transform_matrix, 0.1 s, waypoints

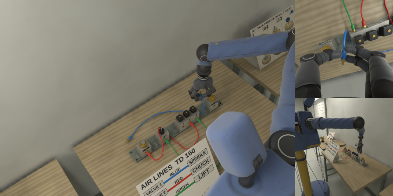R 695 -460 172, 1 0 -100, 43 90 0, 6, tips 0 -16 157, 15 11 160, -15 15 160. Base. Camera -131 388 1675, 54 -31 -78, -60 -80 -9
matrix: -0.904 0.427 0.010 0.695 0.427 0.904 -0.005 -0.460 -0.011 0.000 -1.000 0.172; gripper: 0.006; thumb: 0.000 -0.016 0.157; index: 0.015 0.011 0.160; middle: -0.015 0.015 0.160
base: 0.000 0.000 0.000

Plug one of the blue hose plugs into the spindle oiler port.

matrix: -0.976 0.218 0.003 0.623 0.218 0.976 0.003 -0.453 -0.002 0.003 -1.000 0.159; gripper: 0.000; thumb: 0.000 -0.006 0.152; index: 0.015 0.002 0.155; middle: -0.015 0.006 0.156
base: 0.000 0.001 0.000
